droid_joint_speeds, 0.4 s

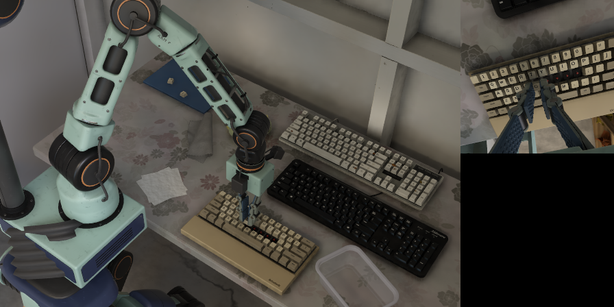R joints 10 24 -44 128 27 38 -74, 271 -275 57, 0 0 -100, 0 -100 0, 12. Torso joints 251. Base. Camera -599 -873 1332, 56 42 -71, 60 -80 0

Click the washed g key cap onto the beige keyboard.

[0.05, 0.05, 0.05, 0.00, 0.06, -0.04, -0.05, 1.00, 0.000, 0.000, 0.000, 0.000]
